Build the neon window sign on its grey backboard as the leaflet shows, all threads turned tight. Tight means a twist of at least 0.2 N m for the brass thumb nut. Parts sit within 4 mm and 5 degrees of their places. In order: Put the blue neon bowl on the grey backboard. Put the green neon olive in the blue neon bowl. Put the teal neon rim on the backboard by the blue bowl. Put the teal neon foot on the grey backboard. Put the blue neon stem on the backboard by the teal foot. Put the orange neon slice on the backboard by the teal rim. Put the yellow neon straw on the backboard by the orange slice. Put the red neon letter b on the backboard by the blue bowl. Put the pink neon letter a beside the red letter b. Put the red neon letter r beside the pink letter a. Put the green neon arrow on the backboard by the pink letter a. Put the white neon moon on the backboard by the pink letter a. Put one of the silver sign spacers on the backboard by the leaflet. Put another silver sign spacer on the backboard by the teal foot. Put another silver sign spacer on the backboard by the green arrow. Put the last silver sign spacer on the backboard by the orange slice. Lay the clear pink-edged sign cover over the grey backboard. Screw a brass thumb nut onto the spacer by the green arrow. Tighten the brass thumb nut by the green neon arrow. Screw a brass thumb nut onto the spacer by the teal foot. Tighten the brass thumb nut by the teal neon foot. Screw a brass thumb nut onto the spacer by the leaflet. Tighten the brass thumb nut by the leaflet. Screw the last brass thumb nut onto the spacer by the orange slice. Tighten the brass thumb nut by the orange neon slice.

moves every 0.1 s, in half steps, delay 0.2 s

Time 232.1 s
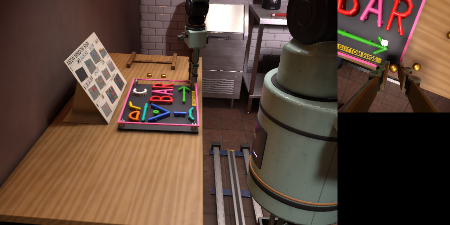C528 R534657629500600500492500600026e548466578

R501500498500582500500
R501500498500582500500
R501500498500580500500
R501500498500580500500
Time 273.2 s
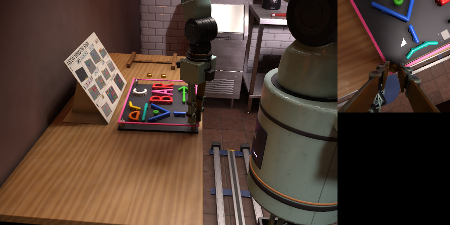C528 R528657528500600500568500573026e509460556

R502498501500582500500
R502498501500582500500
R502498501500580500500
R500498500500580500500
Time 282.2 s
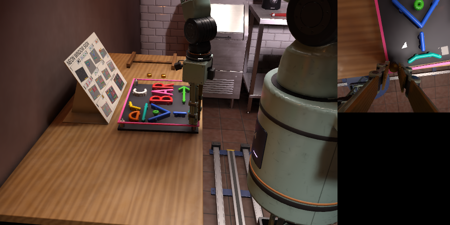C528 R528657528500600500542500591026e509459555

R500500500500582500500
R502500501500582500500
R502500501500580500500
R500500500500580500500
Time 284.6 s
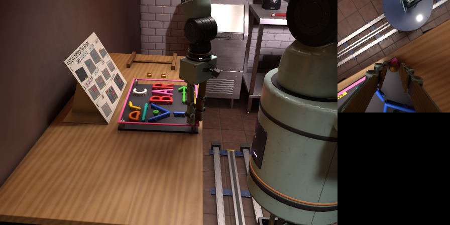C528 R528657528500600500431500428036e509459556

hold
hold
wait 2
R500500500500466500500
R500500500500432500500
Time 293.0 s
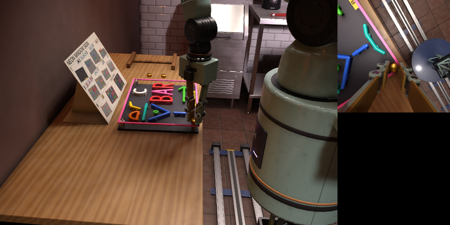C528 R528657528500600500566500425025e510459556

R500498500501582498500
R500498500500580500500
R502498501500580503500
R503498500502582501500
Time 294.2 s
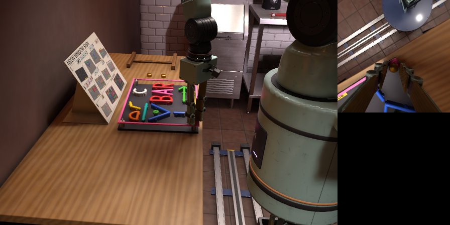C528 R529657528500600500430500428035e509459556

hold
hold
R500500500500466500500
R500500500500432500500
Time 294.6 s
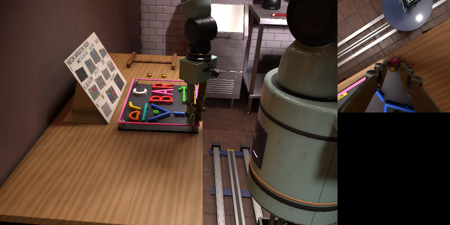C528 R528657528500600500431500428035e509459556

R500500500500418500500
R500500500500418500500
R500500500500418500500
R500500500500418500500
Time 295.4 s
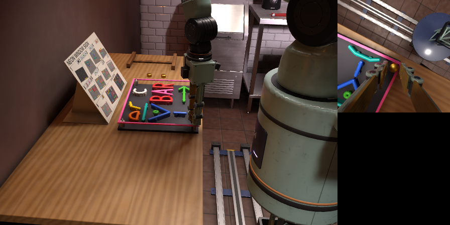C528 R528657528500600500531500405035e510459556

R500500500500420500500
R500500500500420500500
R500500500500418500500
R502500501500418500500
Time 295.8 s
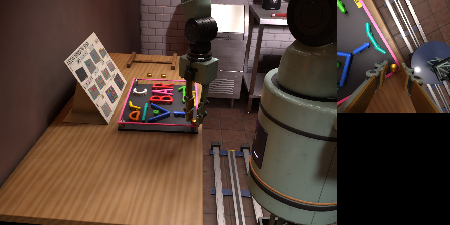C528 R528657528500600500584500446035e509459556

R500500500501418498500
R498500499501418498500
R500500500500418500500
R502500501500420500500
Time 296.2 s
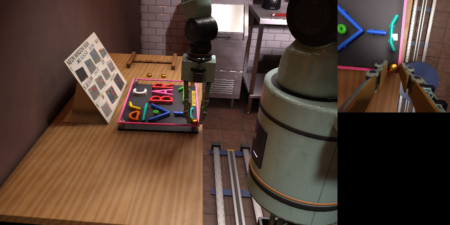C528 R528657528500600500600500497035e510459556

R500500500500420500500
R498500499501418498500
R500500500501418498500
R500500500500420500500
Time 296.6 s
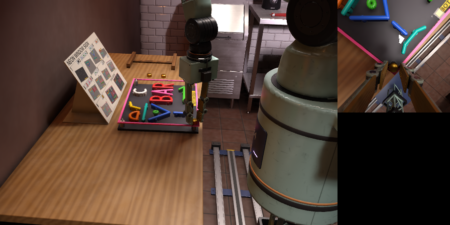C528 R528657528500600500579500561035e509459556

R500500500500420500500
R500500500500418500500
R500500500501418498500
R502500501501420498500
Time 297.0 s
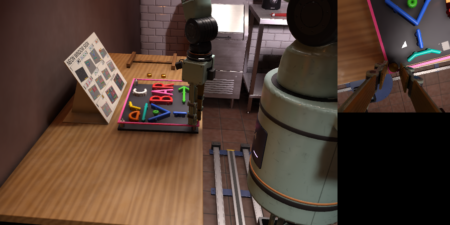C528 R528657528500600500537500593035e510459556

R500500500500420500500
R500500500500436500500
R500500500500470500500
hold
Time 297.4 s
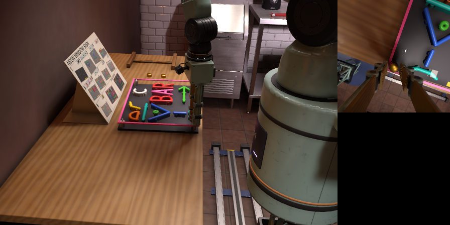C528 R528657528500600500479500598035e509459556

R500500500500500500500
R500500500500500500478
hold
hold
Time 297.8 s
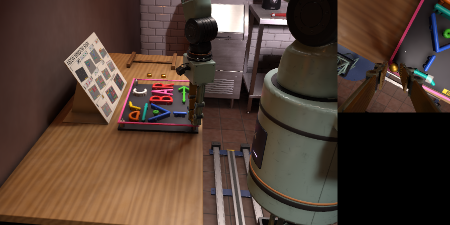C528 R528657528500600500471500596035e509459556

hold
hold
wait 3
R500500500500534500500
R500500500500568500500
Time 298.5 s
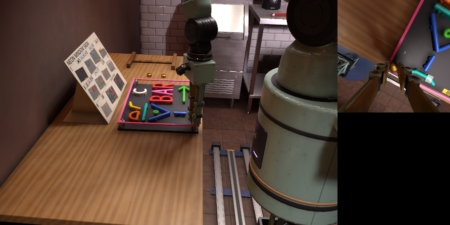C528 R528657528500600500472500596025e509459556

R500498500500584500500
R500498500500584500500
R500498500500582500500
R500498500500582500500
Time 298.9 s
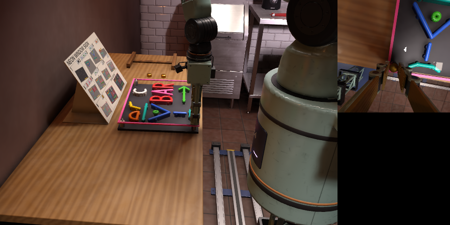C528 R528657528500600500512500599025e509460556

R500498500500582500500
R500498500500582500500
R500498500500582500500
R500498500500582500500
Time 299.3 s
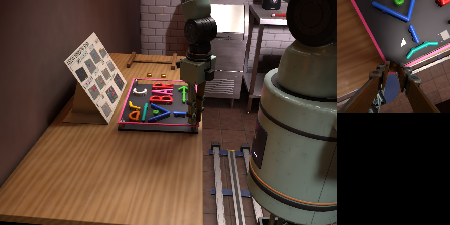C528 R528657528500600500567500574025e509460555

R502498501500582500500
R502498501500584500500
R502498501500584500500
R502498501500582500500
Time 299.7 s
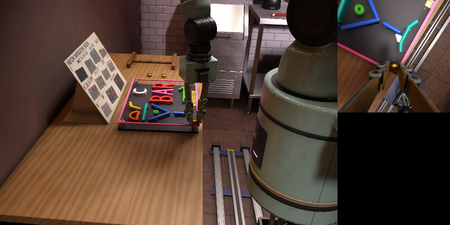C528 R528657528500600500599500514025e509459555

R502498501502582501500
R502498501502584501500
R502498501500582500500
R502498501500582500500
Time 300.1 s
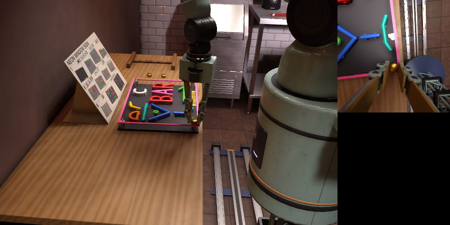C528 R528657528500600500592500461025e509459556

R500498500500584500500
R500498500500584500500
R500498500498582499500
R500498500500568500500
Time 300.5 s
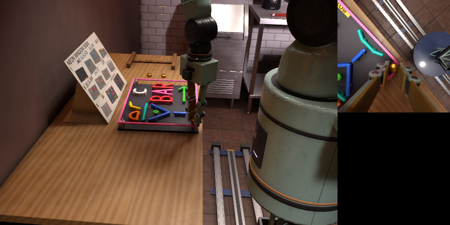C528 R528657528500600501552501415025e509460556

R500498500502538501500
hold
hold
R500500500500534500500
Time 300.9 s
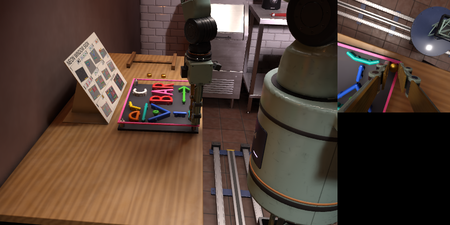C528 R528657528500600501510501400026e509459556

R500500500500566500500
R500500500500558500500
R500500500500526500500
hold
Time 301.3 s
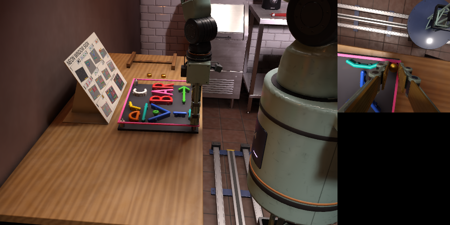C528 R528657528500600501485500401026e509459555

hold
R500500500500500500512
R500498500
hold
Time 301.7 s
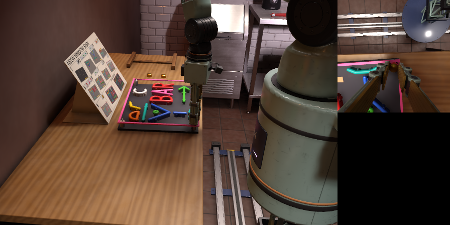C528 R528657528500600500474500403025e509459556

hold
hold
hold
hold
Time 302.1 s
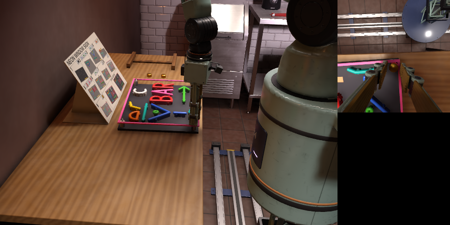C528 R528657528500600500474500403037e509459555

hold
R500496500
R502484501
R499468507500494500500
R496456523498482499500
R489456546498464499500
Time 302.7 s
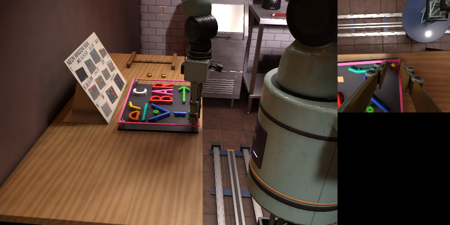C528 R528655528500600501474500403037e510457555

R484474573500446500500
R478492592500432500500
R477500599500428500500
R476500598501428498500
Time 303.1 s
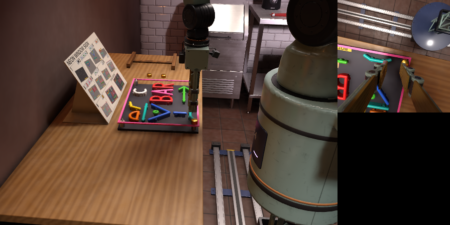C528 R526647540500600500505500400037e517446551

R478500592503432500500
R478500589503434500503
R479500588502434501500
R479500585502436501500
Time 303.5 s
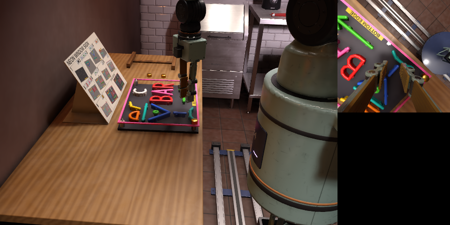C528 R521647560500600499555499416037e524445554

R478500589503434503500
R480500596503430503500
R480500599504428501500
R476500601504426501500
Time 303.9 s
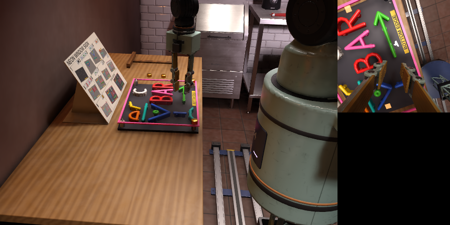C528 R517647579500600499588499453040e527447558

R476500601504426501500
R477502602504424501500
R477502602504424501500
R477500602504426501500
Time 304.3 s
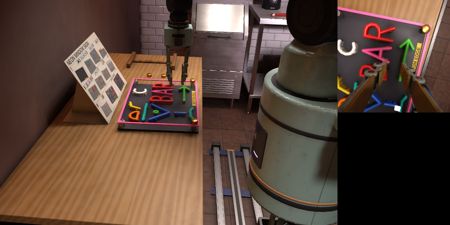C528 R512647601500600499600500506040e530452562

R477500602504426501500
R476500601504424501500
R477502602503424503503
R477502602503424503500
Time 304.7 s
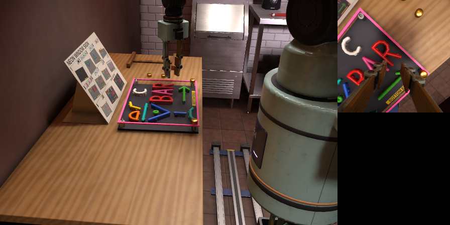C528 R507647622501600498581500559040e531460568

R477502605506424502500
R474500602506424502500
R474500602506426502500
R477504599506428502500
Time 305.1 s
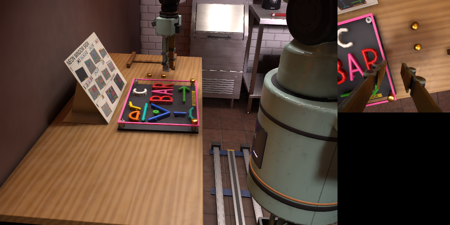C528 R502647644501600498536501593043e532471575

R479516588504436501500
R484542563506454502500
R491562537506474502500
R497560516506490502500
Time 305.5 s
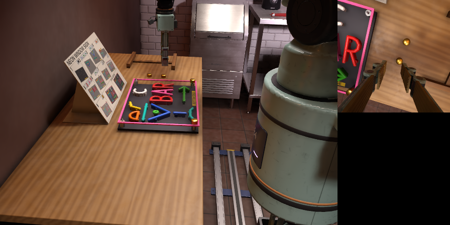C528 R498648664501600498487502599043e532486581

R499542504
hold
hold
hold
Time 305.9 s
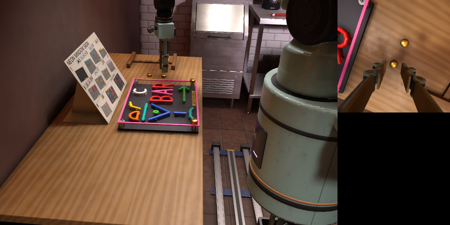C528 R497659667500600499479501598043e531498584

R500502500
R500502500
R500502500
R500512500
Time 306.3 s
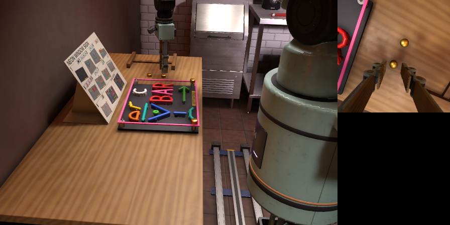C528 R497660667500600500479500598043e531497584

R500528500
R500538500
R500540500
R500528500
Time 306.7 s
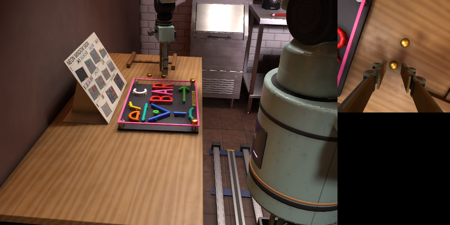C528 R497664667500600500479500598043e531501585

R500512500
hold
R501500498500500500471
hold
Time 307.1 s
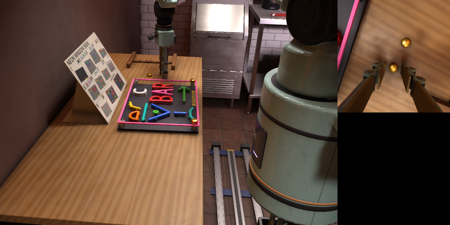C528 R497668667500600500479500598043e530504586

R500500500
hold
hold
hold
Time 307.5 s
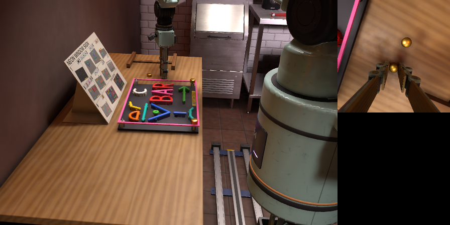C528 R497668667500600500479500598026e530504586

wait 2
R500484500
R500466500
R500438500
R497422497500496500500
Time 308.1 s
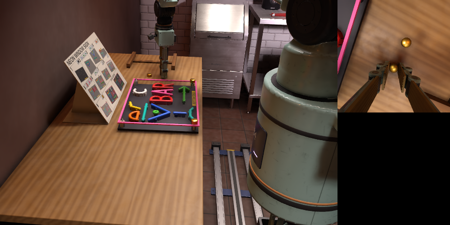C528 R497666667500600500479500598026e530503585

R488422487498484499500
R476434476498468499500
R459462459497446497500
R447486446497430497500
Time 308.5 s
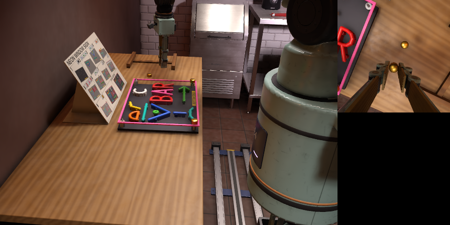C528 R495649664499600501468498595026e530488581

R438502438498422499500
R438502440498422499500
R439498439500422500500
R439498439497422500500
